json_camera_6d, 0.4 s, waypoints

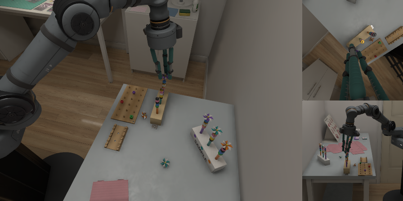R 58 -107 700, 14 69 71, -20 72 -66, 29. Base. Camera 647, 1 -64 -77
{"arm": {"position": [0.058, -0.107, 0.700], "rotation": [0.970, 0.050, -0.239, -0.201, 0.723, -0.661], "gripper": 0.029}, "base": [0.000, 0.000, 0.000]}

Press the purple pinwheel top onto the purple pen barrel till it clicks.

{"arm": {"position": [0.057, -0.110, 0.709], "rotation": [0.972, 0.044, -0.232, -0.190, 0.729, -0.658], "gripper": 0.000}, "base": [0.000, 0.000, 0.000]}
